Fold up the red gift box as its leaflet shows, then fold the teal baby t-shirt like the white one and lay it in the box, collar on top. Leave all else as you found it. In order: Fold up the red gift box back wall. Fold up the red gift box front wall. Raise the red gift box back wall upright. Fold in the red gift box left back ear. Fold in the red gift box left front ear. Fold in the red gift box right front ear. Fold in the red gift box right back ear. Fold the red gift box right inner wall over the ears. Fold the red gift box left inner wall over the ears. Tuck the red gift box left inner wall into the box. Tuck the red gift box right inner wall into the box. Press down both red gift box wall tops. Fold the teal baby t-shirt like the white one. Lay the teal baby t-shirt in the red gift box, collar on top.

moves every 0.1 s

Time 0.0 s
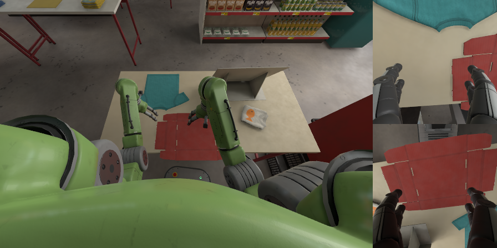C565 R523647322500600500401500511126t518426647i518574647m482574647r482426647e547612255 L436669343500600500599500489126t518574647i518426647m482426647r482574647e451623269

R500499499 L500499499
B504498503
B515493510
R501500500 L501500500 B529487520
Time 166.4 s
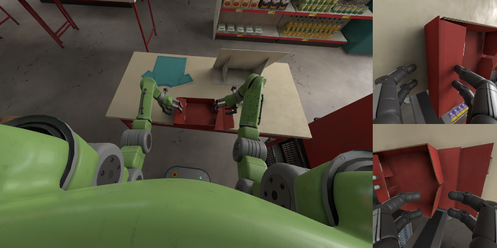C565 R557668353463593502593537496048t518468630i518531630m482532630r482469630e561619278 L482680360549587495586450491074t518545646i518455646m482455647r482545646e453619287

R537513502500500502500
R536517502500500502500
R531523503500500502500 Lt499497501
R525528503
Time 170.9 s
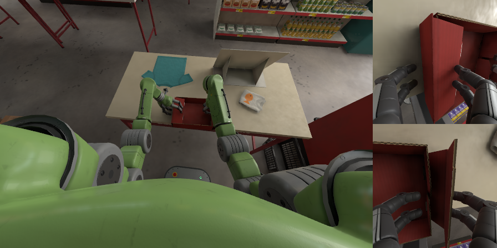C565 R546674356524597498597475494048t518468630i518532631m482532631r482467631e545619282 L482681360550587495586450490075t518546647i518455646m482455647r482546646e453619287

R481497501500500496500 Lr500480499
R482499501500500496500i500498499
R482499501499500497500
R482501501499500498500
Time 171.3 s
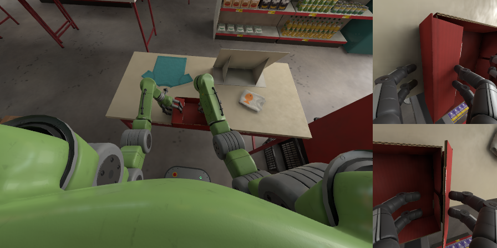C565 R539674357530595498595470494048t518468630i518532630m482532631r482468631e541617284 L482681360550587495586450490074t518546647i518455646m482455647r482546646e453619287

R483502502500500498500 Lt500498500
R488502501
R494501501
Lr500479499
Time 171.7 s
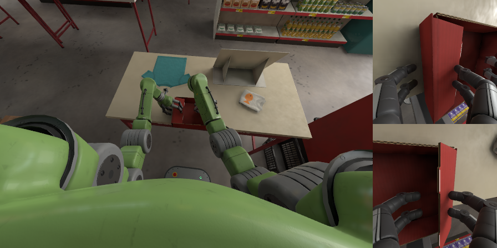C565 R534674357532595498595468493048t518468630i518532630m482532631r482468631e538616285 L482681360550587495586450490074t518546646i518455646m482455647r482546646e453619287

hold
R500500500 Lt500497500
Ri500499500 L499510496r500479500
L497509497
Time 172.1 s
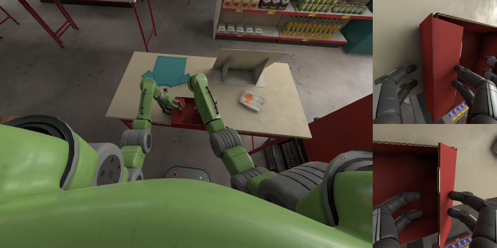C565 R534674357531595498595469493048t518468630i518532630m482532631r482468631e538616285 L482681360550587495586450490074t518546646i518455646m482455647r482546646e453619287

Rm500500499 L495509497
L493508497t500497501
Rm500500499 L493508497t500496501r500477499
Rm500500501 Lt500494501
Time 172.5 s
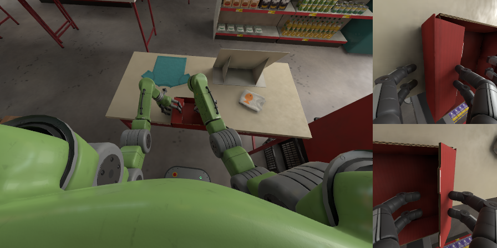C565 R534674357531595498595469493048t518468630i518532630m482532630r482468631e538616285 L480681360549587495586451490077t518548647i518455646m482455647r482548647e452619287

Ri500499501 Lr500475498
Lt500493500
Lr500474498
R498501500500500504500 Lt501492499r500474497
R497500500501500511500i500499500 Lr500473497
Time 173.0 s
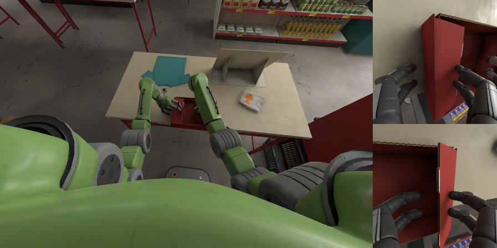C565 R533674357528596498596472493048t518468630i518532631m482532631r482468631e538617285 L480681360549587495586451490074t519545647i518455646m482455647r482546647e452619287

R497499499501500516500 Lt500492499
R498499499501500518500
R499500500501500519500 Lr500474497
R500500500501500519500 Lt500494500
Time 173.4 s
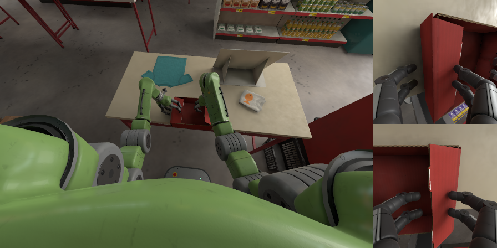C565 R532673357503600500600497493048t518468631i518531630m482532631r482468631e543619282 L480681360549587495586450490073t519544646i518455646m482455647r482545646e452619287

R501500500501500519500
R502500499501500519500i500500501
R503501499501500519500
R503501499501500519500i500501501m500501500
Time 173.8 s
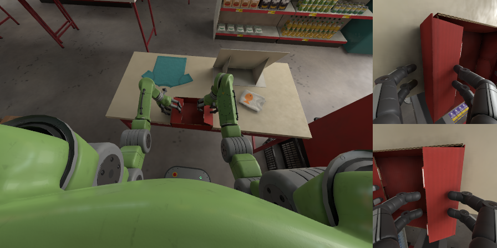C565 R532672357478597502597522494047t518468630i518530630m482531630r482468631e549621280 L480681360549587495586450490073t519544646i518455646m482455647r482545646e452619287

R503501500501500519500
R503501500501500519500i500502501
R503501500501500515500i500503502m500502501 Lt500495501
Ri500504502
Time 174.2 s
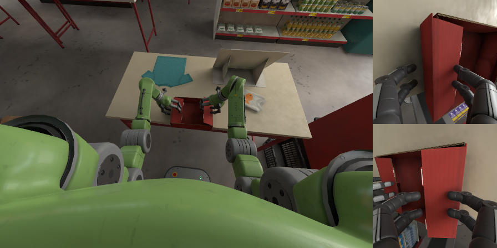C565 R533672357457590503590543494046t518468630i518530630m482531630r482468631e554624279 L480681360549587495586450490073t519544647i518455646m482455647r482545646e452619287

Lr500475498
Ri500505502m500503502
Lt500495500
R498503499500501501500t500505500i500496501m500496501r500506500
R497504499500501502500t500511500i500489501m500489501r500511500
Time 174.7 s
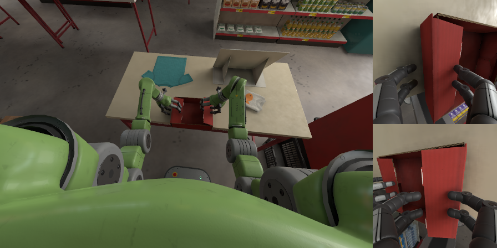C565 R533672357456590504589544494043t518470631i518529630m482530630r482470631e554624279 L480681360549587495586451490073t519545647i518455646m482455647r482545646e452619287

R497504499499500503500t500511500m500488501r500512500
R498504500t500502500i500498500m500498500r500502499 Lt500496500
R499504500500500500500t500505498i500493497m500493497r500508496 L497509497r500475498
R500504500500500498500t500510494i500485492m500486492r500515491 Lt500496499
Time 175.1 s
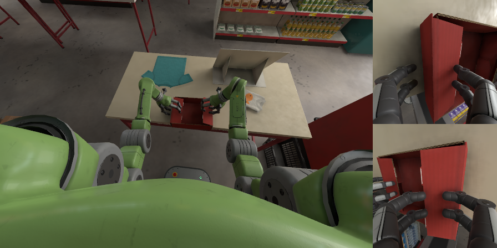C565 R533673357455589503589545494024t518479630i518519628m482520628r482480629e554624279 L480681360549587495586450490073t519545647i518455646m482455647r482545647e452619287

R501504500500500496500t500514493i500481490m500481490r500520489
R501503500499500494500t500512495i500484492m500484493r500517492
R501503500499500491500t500494505i500510507m500509507r500490507
R500502500499500487500t500489508r500488508
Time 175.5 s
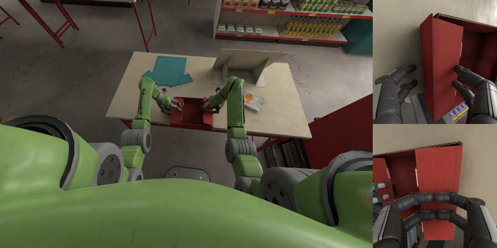C565 R534674357464593502593537494006t518487626i518510626m482511626r482490626e553624279 L480681360549587495586451490073t519545646i518455646m482455647r482545647e452619287

R498503499499500484500t500489507r500488507
R497503499498500482500t500493504m500507503 Lt500496500
R497503500498500485500t500495504m500504502
R498501500499500491500t500496503i500502501 Lt499497501
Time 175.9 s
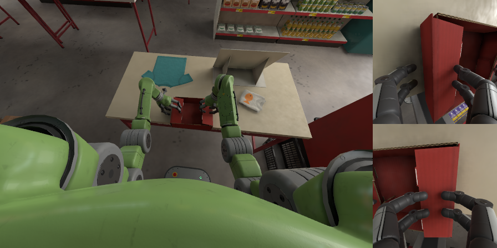C565 R534675357484599501598516493023t518480631i518519630m482520631r482481630e549622280 L480681360549587495586451490074t519545646i518455646m482455647r482545647e452619287

Ri500501500m500500501
Rm500499499
Rm500499499 Lt500496500
R499502500500500498500t500492500i500505500m500505499r500494500
R500501500499500494500t500486500i500511500m500511500r500488500 Lr500474497
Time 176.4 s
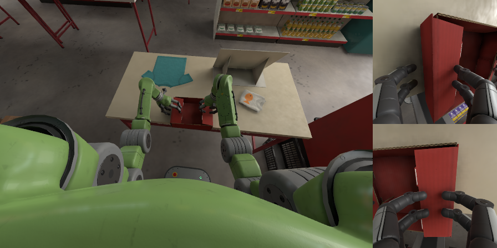C565 R534675357486599501599514493027t518478631i518520630m482520630r482480630e548622280 L480681360549587495586451490074t518545647i518455646m482455647r482545647e452619287

R501501500499500492500t500480503i500515504m500515504r500485504
R502500500499500493500t500482504i500511504
R502501499500500494500t500486504
R502501500500500496500t500497502r500496502
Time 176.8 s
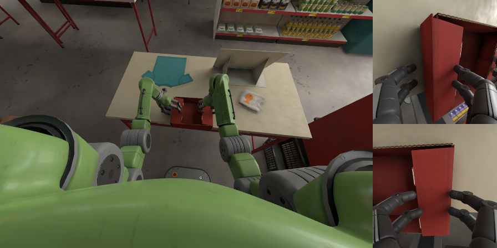C565 R536675357495600500600505493062t518457635i518534634m482534634r482467633e547621281 L480681360549587495586451490074t518545647i518455646m482455647r482545647e452619287

R502502500500500497500t500507500
R503502500t500509499r500497502
R504501500t500507499 Lt501497500
R505500499t500505499
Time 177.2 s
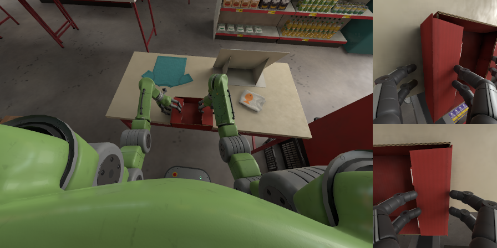C565 R537675357498600500600502493058t518460636i518534634m482535634r482464634e547621281 L480681360549587495586450490074t518545647i518455646m482455647r482545647e452619287

R505500499500500500500t500506499
R505501499500500502500t500508498
R505504499500500506500t500509498r500500501 Lr500473497
R503508500501500511500t500508498
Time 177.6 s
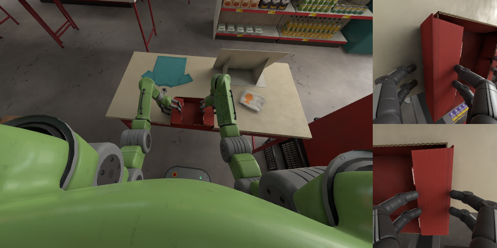C565 R538675356494600500600506493055t518464635i518534634m482535634r482466634e548621280 L480681360549587495586450490074t519545647i518455646m482455647r482546647e452619287

R501512500501501513500
R501516499501500512500t500506498
R500519499500500509500t500501500m500501503 Lt499497499
R500522499t500497501i500505504m500504505
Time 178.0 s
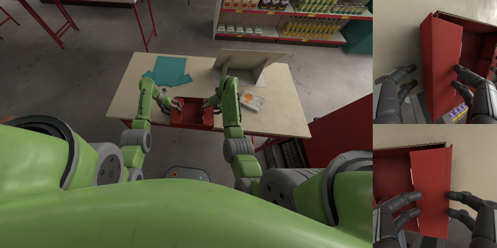C565 R539676358480598503598521493043t518469633i518528630m482529629r482463636e551623281 L480681361549587495587451491073t519544647i518455646m482455647r482544646e452619288

R500522499t500496501i500509507m500508507
Ri500513508m500512509 L498510498t500498500
Ri500517510m500516511r500501500 L498511498
Ri500520510m500519511r500502499 Lr500476498
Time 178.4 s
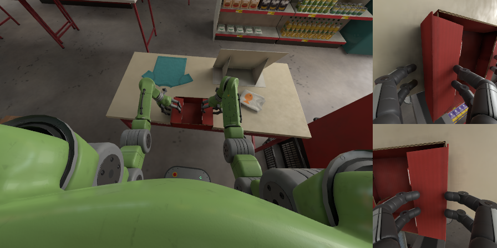C565 R539676358479598503598521493043t518465634i518524629m482525628r482463636e552623281 L480681361549587495587451491073t518544646i518455646m482455647r482544646e453619289

Ri500522511m500521512 Lt500499501
Ri500524510m500523511
Ri500526510m500524511 L499512499
Ri500527509m500524510 Lt500499500
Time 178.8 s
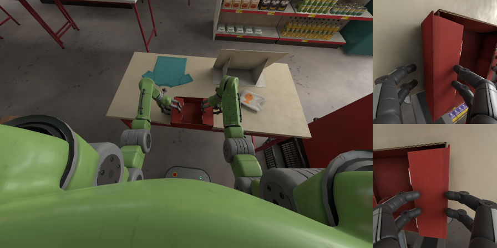C565 R539676359480598503598520493046t518465634i518527631m482528631r482465635e552623281 L481681361549587496586450491073t518544647i518455646m482455647r482544646e453619289

Ri500527508m500524509 Lr500476498
Ri500527507m500524508
Rm500522508
hold
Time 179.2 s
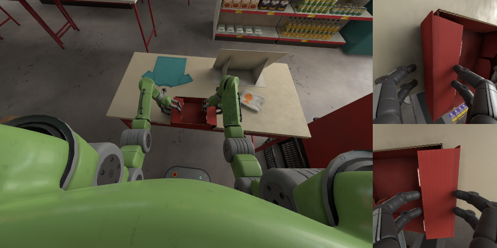C565 R540676359482598503598518492071t518465635i518552636m482553635r482465635e552623282 L480681362549587496586450491073t519544647i518455646m482455647r482544646e452619290

Ri500502503m500498504
Ri500488502m500485502 L499511498r500480499
Ri500481501m500478501 L499510498t500501500r500481500
Ri500477499m500474499
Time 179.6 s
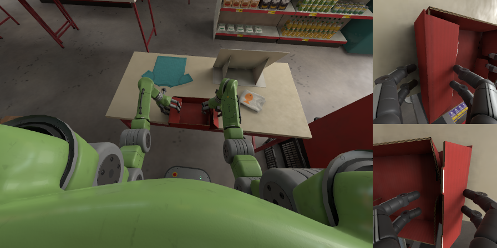C565 R540680357480598502598520493078t518466635i518560638m482560638r482465635e552624279 L480680360549587494586450490073t518544647i518455646m482455647r482540645e452619288

Ri500474498m500471498 L500509497r500484501
Ri500473496m500470496 Lr500487502
Rt500501499i500474495m500471495 Lr500491503
Ri500475495m500472494 Lr500493503
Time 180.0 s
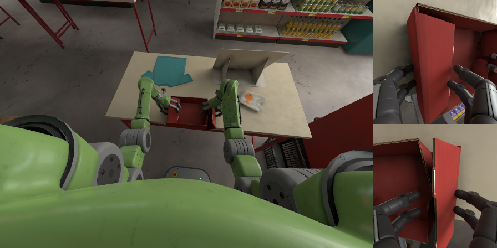C565 R540680357480598502598520493061t518466634i518542635m482543636r482465635e552624279 L479680360548587494587452490077t518544647i518451646m482452646r482535646e452618288

Ri500480496m500476495 L502508498i500504501m500503500r500496502
Rt500499501i500483497m500480496 L502509498i500506501m500504500r500499502
L502510498r500501502
Ri500494502m500490501 Li500507500m500505500r500503502
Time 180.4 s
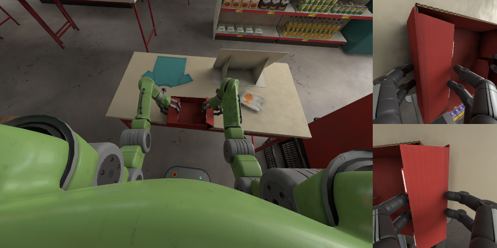C565 R540679357480598502598520493043t518465634i518524629m482524629r482465635e552624280 L479680361548588495587452490077t518545647i518451647m482452646r482535646e452619288

Ri500500504m500496503 Li500508500m500505500r500505502
Ri500505507m500501506 L503510498i500508500m500505500r500506502
Ri500510508m500505508 Lr500506502
Rt500501499i500513509m500508509 L503510498i500507500m500504500r500505501
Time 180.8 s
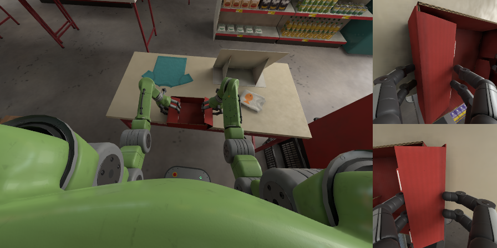C565 R540678357479598503597521493040t518465635i518521628m482521628r482465635e552624280 L479681360547588495587453490075t518545647i518453646m482454646r482544648e453619288

Ri500515509m500511509 L503509499i500508501m500504501r500502500
Ri500515508m500510508 L503507500
Ri500511506m500506506 L503508500
Ri500503502m500498502 L502508499i500509501r500498499
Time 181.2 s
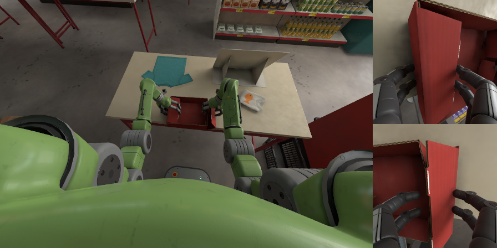C565 R540680357480598502598520493062t518466634i518544638m482544638r482465635e552624279 L479683360545589495588454490078t518546647i518453646m482454647r482546648e452619287

Ri500496500m500491500 L502507499m500506500
Rt500499501i500492499m500487498 L502506498
Ri500489499m500484498 L503506498t500497500i500509500
Ri500487498m500483497 L503507498
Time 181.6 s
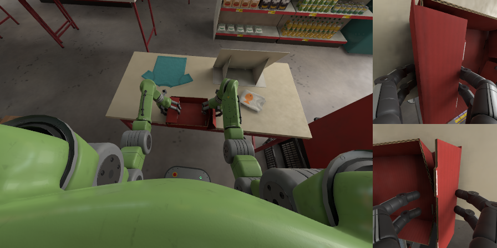C565 R540680357480598502598520493064t518466635i518545638m482546638r482465635e552624279 L479684360545589495589455490076t518547646i518454646m482455646r482544647e453620286

Ri500486497m500481496 L503508498i500509501
Rt500499501i500485497m500480495 L503508498
Ri500485497m500480495 L504509498t500496500m500504501
Ri500486498m500481496
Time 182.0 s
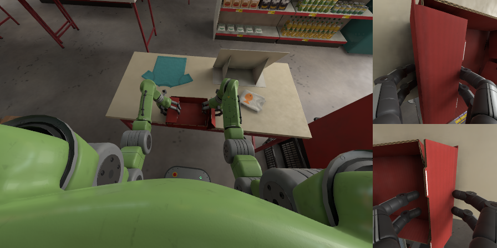C565 R540680357480598502598520493058t518464636i518539634m482539634r482465635e552624279 L478684360545589496589455490075t518546646i518455646m482456646r482544647e452620287

Ri500487498m500482497 L504509498
Ri500489499
Rt500501499i500491500 L504510498t500496501m500503502
Ri500493502m500489500
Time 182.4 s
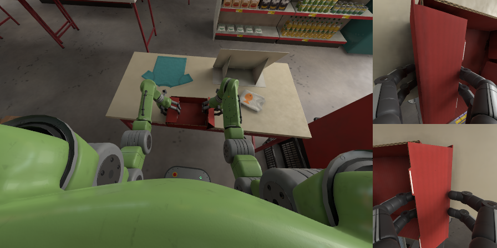C565 R540679358480598503598520493050t518464636i518530631m482531631r482465635e552624280 L478684361544590496589456490075t518546646i518455646m482456646r482544647e452620287

Ri500496503m500491501 Li500508502
Ri500498504m500493503 Lt500495500
Ri500500504m500495503 L504510498m500502501
Ri500501505m500496504
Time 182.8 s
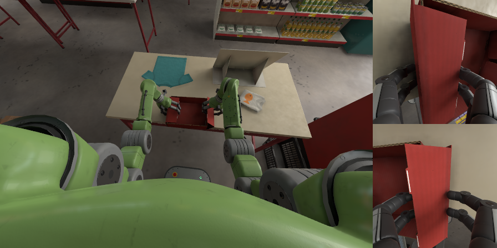C565 R540679358480598503598520493048t518465635i518529632m482530632r482465635e552624280 L478684361544590496589456490074t519545647i518455647m482456647r482544647e453620288

Ri500502505m500496504
Ri500502504m500497503 Lm500501501
Ri500501503m500495502
hold
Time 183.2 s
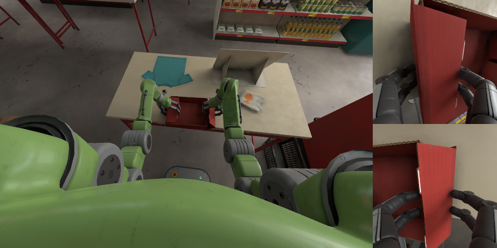C565 R540679357480598502598520493057t518465635i518538636m482538636r482465635e552624280 L478684361544590496589456490074t518545647i518455647m482456647r482544647e452620287

hold
Ri500493500m500487499
Ri500492499m500486498 Lm500500501
Ri500490498m500485497
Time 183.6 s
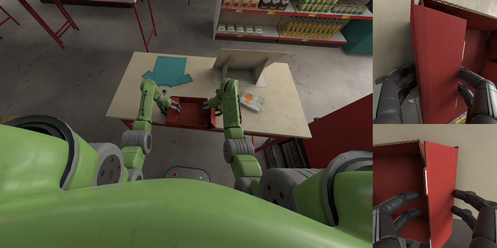C565 R540680357480598502598520493059t518465635i518540637m482540637r482465635e552624280 L478684361544590496589456490074t518545647i518455647m482456647r482544647e452620287

Rm500484497
Ri500489498m500484496
Ri500489498m500484497
Rm500484497 Lm500499501
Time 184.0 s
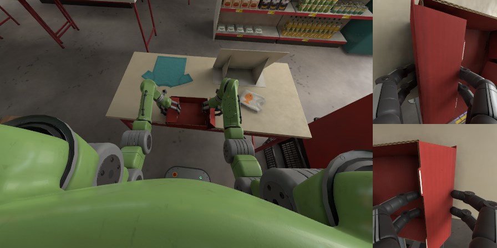C565 R540679357480598502598520493055t518465635i518537634m482537634r482465635e552624280 L478684361544590496589456490074t518545647i518455647m482456647r482544647e452620287

Li500507501
Ri500491500m500486498
Lt499495499m500499500
Ri500493501
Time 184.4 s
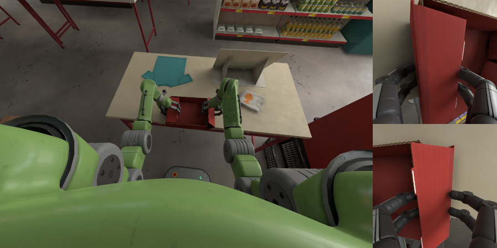C565 R540679358480598503598520493052t518465635i518533633m482533633r482465635e552624280 L478684361544590496589456490074t518545647i518455646m482456647r482544647e452620287

Ri500495501m500489500
Ri500496502m500490501 Lm500499501
Rt500500499i500496500m500491499r500501499 Lt501497500
R497507499498500499500t500503497i500499500m500497500r500501500
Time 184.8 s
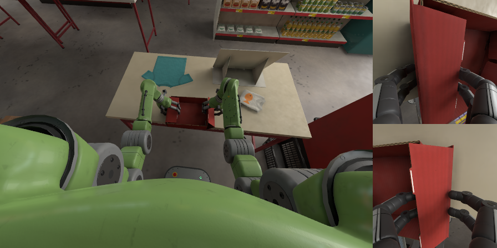C565 R540679358480598503598520493051t518465635i518532632m482532632r482465634e552624280 L478684361544590496589456490073t518544646i518455646m482455646r482544647e452620287

R503504499498499492500t500505498i500496499m500495499r500506499
R504501499498499486500i500496499m500495499r500506499 Lt500498501m500498501
R502498499499500484500m500496499
R498496500499501484500t500499498i500503499m500503499r500499497
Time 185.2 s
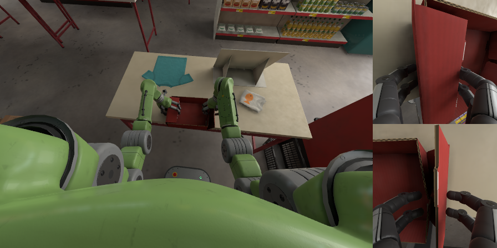C565 R542679356497600500600503493043t518470632i518528631m482528631r482471633e550623280 L479684360544590496589455490073t518546646i518457646m482457646r482544647e453620287

R495495501499500484500 L504508497m500496501
R494495502499500488500r500497498 Li500504501
Ri500501500 Lm500496501
R500500500 Lt500495500i500504501m500495501
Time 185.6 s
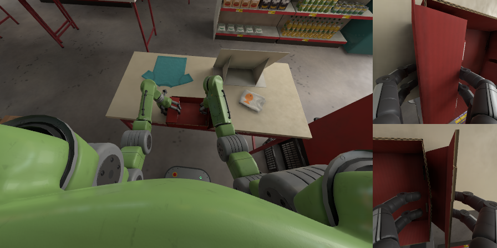C565 R541677356513599499599487493048t518468631i518532631m482532631r482468631e546621282 L479684360545589496589455490073t518546647i518457647m482456646r482544647e453620286

Li500503501
hold
Li500503501m500495501
Li500503501m500495501
R501501500
Li500502501m500494501
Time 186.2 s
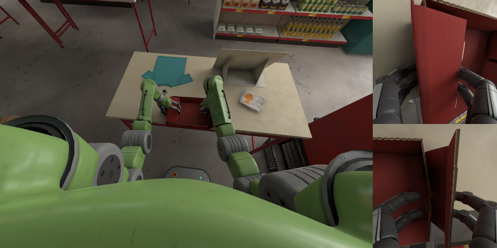C565 R541678357513599499599487493048t518468630i518532631m482532631r482468631e546621282 L479684360545589496589455490073t518545647i518456647m482456646r482544647e453620287

R501501500
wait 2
R495497500500500504500 Lt500497500i500501500
R489494501501500509500 Lm500494501
R487493502501500511500
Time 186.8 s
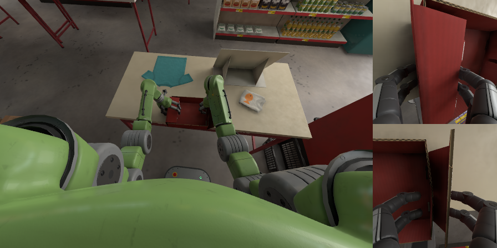C565 R539677357507600499599493493048t518468630i518532631m482532631r482468631e546621281 L479684360545589495589455490073t518544647i518456646m482456646r482544647e453620287

R487493501501500512500 L503508497i500501501
R487494501501500512500 Lm500494501
R486494501501500513500 Li500501501
R487496501501500513500 Lt500498500
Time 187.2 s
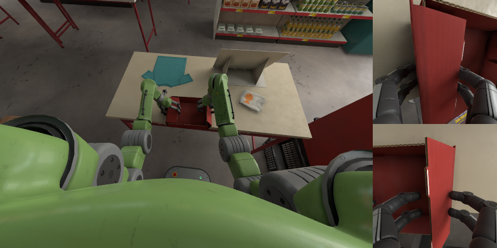C565 R533674357491600501599509493048t518468630i518533631m482532631r482468631e547621281 L479684360545589495589455490073t518544647i518455646m482455646r482544647e453620287

R489497500500500513500
R490499500500500513500 Lm500493502
R490500501501500513500i500499499
R493501501501500513500 Li500500501
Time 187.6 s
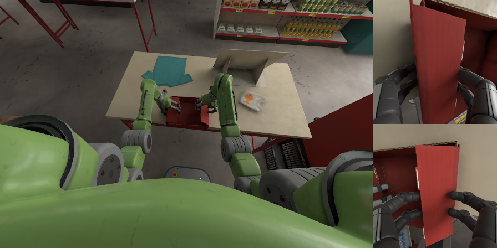C565 R528673358473596502596527493048t518468630i518532631m482532631r482468631e549623281 L479684360545589495589455490073t518544647i518455647m482455647r482544647e453620287

R495501500501500513500i500499500
R498501500501500513500 Lt500499501m500493501
R499502500501500512500
R500501500501500508500m500499501
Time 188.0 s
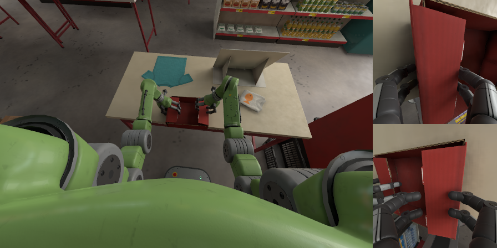C565 R526672358457590503590543494047t518468630i518532630m482533630r482468631e552624280 L479684360544589495589455490074t518545647i518455647m482455647r482544647e453620287

Rm500499501 L502508497t500499500
Ri500501501m500499501
hold
Rt500502500i500498501m500497501r500503500 Lt500499499
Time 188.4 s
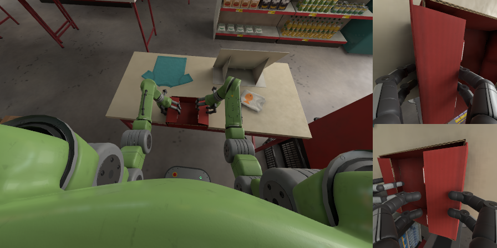C565 R526672358454589503589546494047t518468630i518532630m482532630r482468631e553625279 L479684360545589495589455490074t518545647i518455647m482455647r482544647e453620287

R500503499t500507500i500492500m500492500r500508499 Lm500493500
R501503499499500499500t500511500i500488500m500488500r500511500
R502504499499500498500t500502499i500498499m500498499r500502499
R502503500500500497500t500505498i500493497m500493497r500508497
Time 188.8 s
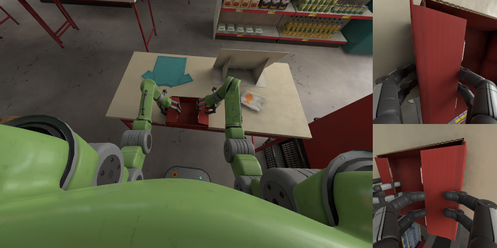C565 R527673358456590503589544494031t518476630i518523629m482523629r482476630e553625279 L479684360545589495589455490074t518545646i518455647m482455647r482544647e453620287

R503503500500500497500t500510495i500486493m500486493r500515492
R503503500500500496500t500515493i500481490m500480490r500521489
R502503500500500494500t500512495i500483492m500483492r500517492 Li500499500
R502502500499500492500t500508498i500490497m500490497r500510497
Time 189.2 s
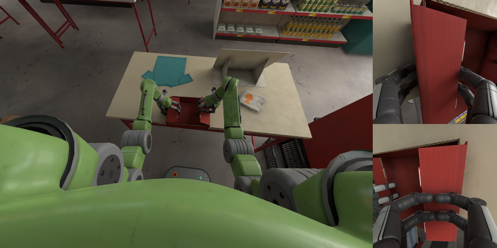C565 R528674358462592503592538494000t518490623i518505620m482507622r482493622e552625279 L479684360545589495589455490074t518545646i518455646m482455646r482544647e453620287

R501502500499500489500t500490507i500513510m500513509r500488509 Lt501499500m500492500
R500502500499500486500t500489507i500513508m500516510
R499502499499500483500t500489506i500513507m500512506 Lt500499501m500492501
R498502499498500482500t500495503m500507503
